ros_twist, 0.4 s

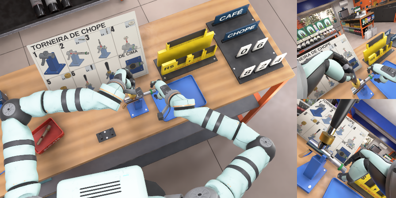R 516 -135 962, 23 31 -92, 89 32 33, 17, tips 13 19 104, 12 60 106, 5 36 62. L 488 -52 1119, 9 -40 -91, -98 -22 0, 22, tips 11 -22 104, 18 -56 105, 3 -57 105. Base. Camera 18 -85 2197, 35 -2 -94, -5 -100 0

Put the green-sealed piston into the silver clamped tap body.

right_twist: {linear: {x: -0.001, y: -0.003, z: 0.000}, angular: {x: 0.03, y: 0.01, z: 0.01}}
right_gripper: {position: 0.016}
right_thumb: {thumb_x: 0.000, thumb_y: 0.000, thumb_z: 0.000}
right_index: {index_x: 0.000, index_y: 0.000, index_z: 0.000}
right_middle: {middle_x: 0.000, middle_y: 0.000, middle_z: 0.000}
left_twist: {linear: {x: 0.001, y: 0.002, z: 0.000}, angular: {x: 0.00, y: 0.00, z: 0.00}}
left_gripper: {position: 0.007}
left_thumb: {thumb_x: 0.000, thumb_y: 0.000, thumb_z: 0.000}
left_index: {index_x: 0.000, index_y: 0.000, index_z: 0.000}
left_middle: {middle_x: 0.000, middle_y: 0.000, middle_z: 0.000}
cmd_vel: {linear: {x: 0.000, y: 0.000}, angular: {z: 0.000}}
